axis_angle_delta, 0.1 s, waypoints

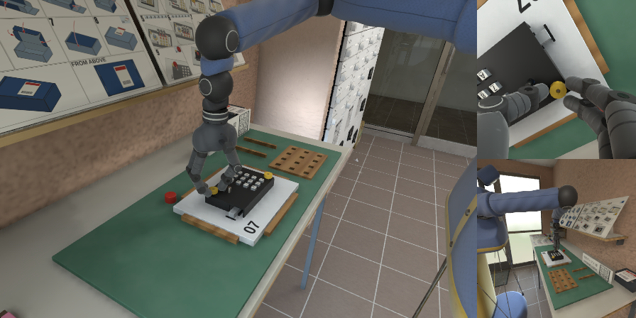R 661 -89 81, -1 0 -100, 60 80 0, 22, tips 0 -23 176, 15 21 178, -15 21 178. Base. Camera 289 493 522, 41 -79 -46, -87 -49 6

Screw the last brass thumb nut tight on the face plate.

position: 0.2 0.0 0.1; rotation: 0.01 -0.01 1.00 44.1; gripper: 2.3; thumb: 0.0 0.0 0.0; index: 0.0 0.1 0.0; middle: 0.0 0.0 0.0
base: 0.0 0.0 0.0
